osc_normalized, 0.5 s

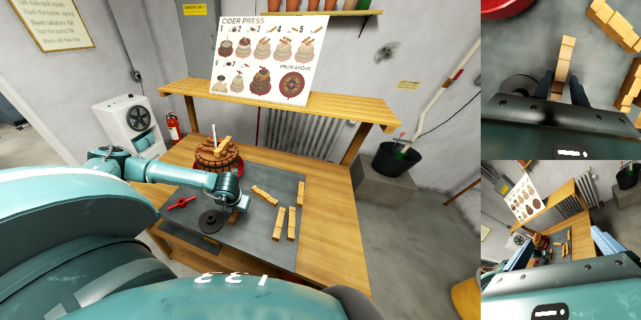R 236 -302 524, 82 46 -33, 32 -86 -39, 110. L 383 238 52, 29 7 -96, 20 -98 -1, 35. Base. Head 32 40. Camera 102 44 583, 65 40 -65, 53 -85 0

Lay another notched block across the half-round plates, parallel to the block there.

[0.000, 0.000, 0.000, 0.000, 0.000, 0.000, -1.00, 0.000, -0.003, -0.072, 0.000, 0.000, 0.000, 0.36, 0.000, 0.000, 0.000, 0.000, 0.000]
